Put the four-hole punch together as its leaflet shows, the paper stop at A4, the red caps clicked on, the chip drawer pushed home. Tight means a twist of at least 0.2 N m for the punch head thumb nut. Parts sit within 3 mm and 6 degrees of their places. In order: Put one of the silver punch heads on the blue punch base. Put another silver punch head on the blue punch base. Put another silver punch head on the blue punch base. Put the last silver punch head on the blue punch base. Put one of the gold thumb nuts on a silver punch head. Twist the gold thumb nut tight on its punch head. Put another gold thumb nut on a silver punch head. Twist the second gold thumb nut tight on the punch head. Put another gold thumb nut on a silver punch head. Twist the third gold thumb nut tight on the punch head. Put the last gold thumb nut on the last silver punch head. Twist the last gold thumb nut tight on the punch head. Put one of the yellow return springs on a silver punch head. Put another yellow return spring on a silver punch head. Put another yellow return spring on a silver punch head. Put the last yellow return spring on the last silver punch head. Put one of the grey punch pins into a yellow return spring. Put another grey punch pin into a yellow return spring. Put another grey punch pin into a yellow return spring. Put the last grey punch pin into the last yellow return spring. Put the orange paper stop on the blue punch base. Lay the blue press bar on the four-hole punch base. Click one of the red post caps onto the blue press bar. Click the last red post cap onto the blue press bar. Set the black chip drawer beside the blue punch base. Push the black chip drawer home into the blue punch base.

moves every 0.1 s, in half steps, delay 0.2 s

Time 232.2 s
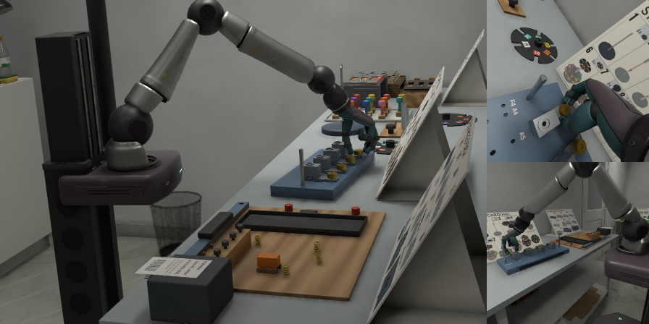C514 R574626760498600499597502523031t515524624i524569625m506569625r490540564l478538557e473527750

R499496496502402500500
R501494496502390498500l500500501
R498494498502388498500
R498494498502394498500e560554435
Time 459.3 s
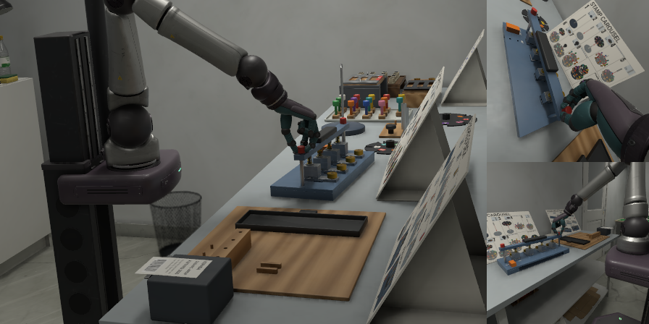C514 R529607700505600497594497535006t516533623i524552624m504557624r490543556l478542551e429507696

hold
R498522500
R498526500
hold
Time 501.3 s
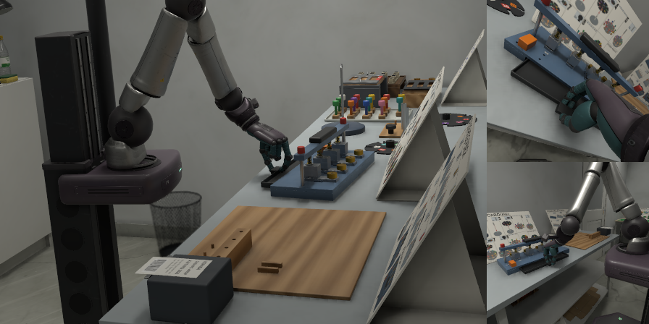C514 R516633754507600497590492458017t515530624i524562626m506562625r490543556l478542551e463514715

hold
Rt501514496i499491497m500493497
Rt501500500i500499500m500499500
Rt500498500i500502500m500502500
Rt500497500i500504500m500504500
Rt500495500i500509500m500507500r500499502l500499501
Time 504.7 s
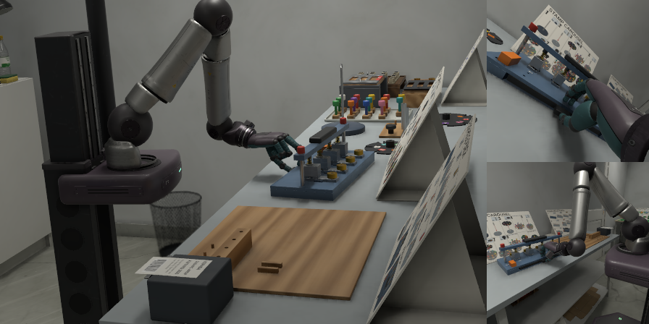C514 R526631748552582476575443465026t516529624i523571626m506570625r490540565l479539559e479526730

R471456512506500509500t501486500
R467430514510500520500t499487500
R472400508514500533500t498491501
R476386505518500541500
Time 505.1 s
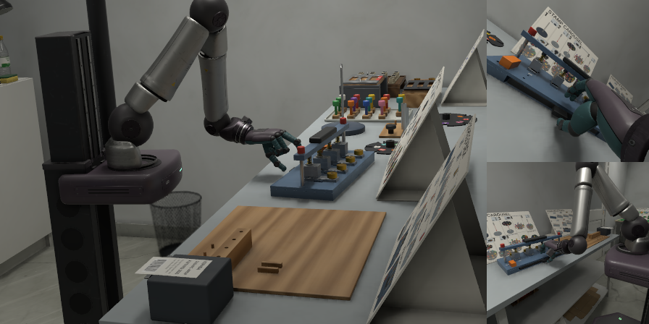C514 R524628750550584477576445464052t517517624i523584625m506584625r490540565l479539559e476523730

R485384505518500541500
R487394505519498537500
R493418507515498528500
R495442505510498520500
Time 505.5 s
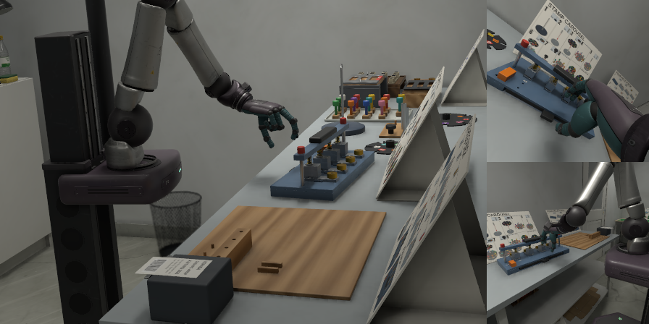C514 R520610751530594485585466460060t515510625i523584626m506584625r490540565l479539559e447507720

R497468504506498511500
hold
R498494498502500502500
hold
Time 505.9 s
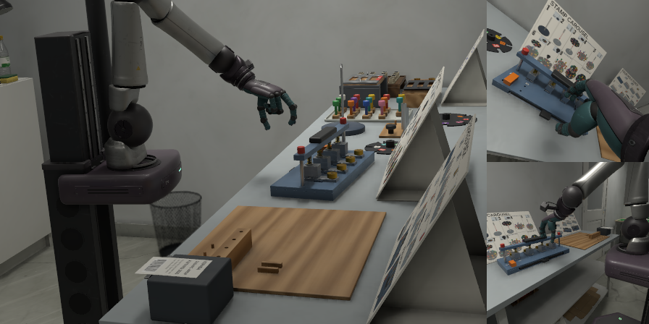C514 R519601753520598491589478459060t515510625i523584626m506584625r490540565l479539559e429503720

hold
hold
hold
hold
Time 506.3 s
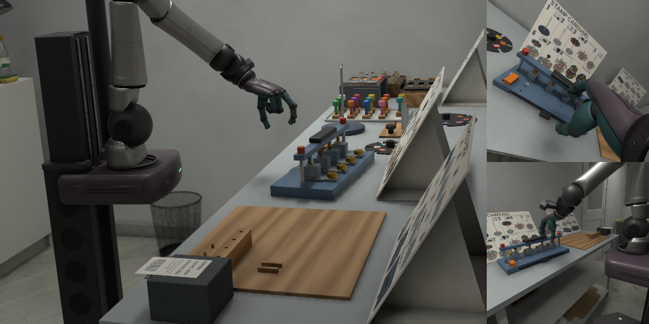C514 R519601752519598491589479459060t515510625i523584626m506584625r490540565l479539559e428503720

hold
hold
hold
hold
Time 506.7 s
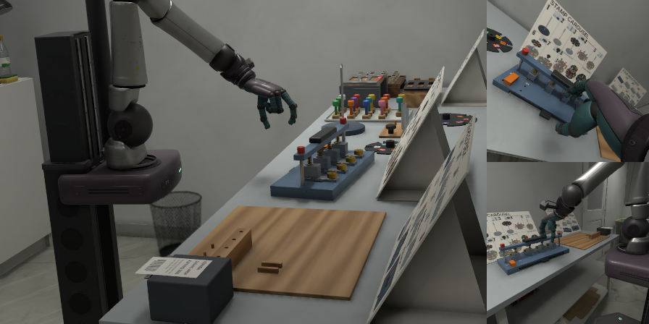C514 R519601752519598491589479459060t515510625i523584626m506584625r490540565l479539559e428503720

hold
hold
hold
hold
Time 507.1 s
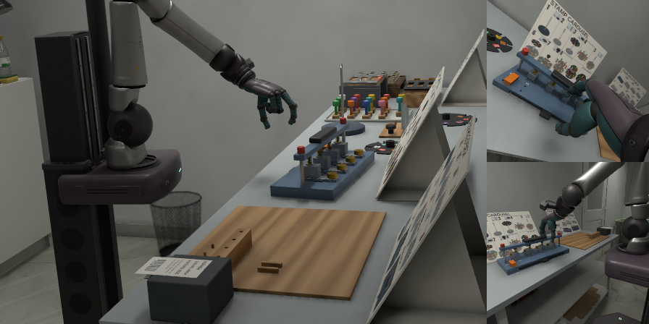C514 R519601752519598491589479459060t515510625i523584626m506584625r490540565l479539559e428503720

done
